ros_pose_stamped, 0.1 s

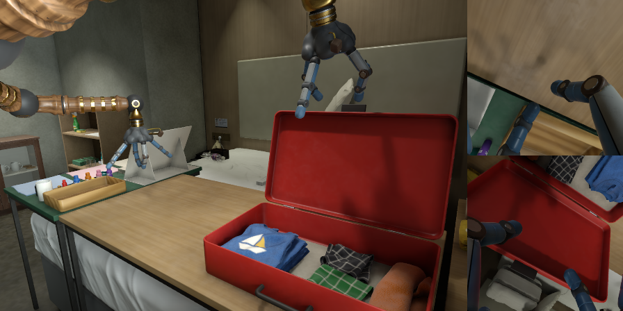R 765 -472 467, 35 -8 -93, 23 97 1, 94, tips 0 -57 179, 146 0 157, 0 57 179, -147 0 157. L 744 436 159, -1 0 -100, -23 -97 0, 31, tips 0 25 179, 146 0 158, 0 -25 179, -146 0 158. Base. Camera -14 -768 502, 74 63 -23, 64 -77 -4
right_pose: {position: {x: 0.7649, y: -0.4722, z: 0.4671}, orientation: {x: 0.116, y: 0.976, z: -0.018, w: 0.181}}
right_gripper: {position: 0.0944}
right_thumb: {thumb_x: 0.0000, thumb_y: -0.0571, thumb_z: 0.1792}
right_index: {index_x: 0.1464, index_y: 0.0003, index_z: 0.1572}
right_middle: {middle_x: 0.0000, middle_y: 0.0569, middle_z: 0.1789}
right_ring: {ring_x: -0.1465, ring_y: 0.0003, ring_z: 0.1571}
left_pose: {position: {x: 0.7442, y: 0.4364, z: 0.1588}, orientation: {x: 0.993, y: -0.117, z: -0.003, w: 0.001}}
left_gripper: {position: 0.0307}
left_thumb: {thumb_x: 0.0000, thumb_y: 0.0251, thumb_z: 0.1790}
left_index: {index_x: 0.1461, index_y: -0.0001, index_z: 0.1576}
left_middle: {middle_x: -0.0002, middle_y: -0.0252, middle_z: 0.1791}
left_ring: {ring_x: -0.1458, ring_y: 0.0000, ring_z: 0.1577}
base: {forward: 0.0000, left: 0.0000, turn_left: 0.000}

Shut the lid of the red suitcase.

right_pose: {position: {x: 0.7794, y: -0.4714, z: 0.4779}, orientation: {x: 0.086, y: 0.976, z: -0.011, w: 0.199}}
right_gripper: {position: 0.0947}
right_thumb: {thumb_x: 0.0000, thumb_y: -0.0569, thumb_z: 0.1792}
right_index: {index_x: 0.1464, index_y: 0.0003, index_z: 0.1574}
right_middle: {middle_x: 0.0000, middle_y: 0.0571, middle_z: 0.1790}
right_ring: {ring_x: -0.1458, ring_y: 0.0003, ring_z: 0.1571}
left_pose: {position: {x: 0.7439, y: 0.4362, z: 0.1590}, orientation: {x: 0.993, y: -0.117, z: -0.002, w: 0.001}}
left_gripper: {position: 0.0305}
left_thumb: {thumb_x: 0.0000, thumb_y: 0.0253, thumb_z: 0.1789}
left_index: {index_x: 0.1459, index_y: -0.0001, index_z: 0.1579}
left_middle: {middle_x: 0.0000, middle_y: -0.0257, middle_z: 0.1786}
left_ring: {ring_x: -0.1452, ring_y: 0.0000, ring_z: 0.1578}
base: {forward: -0.0002, left: 0.0000, turn_left: 0.000}
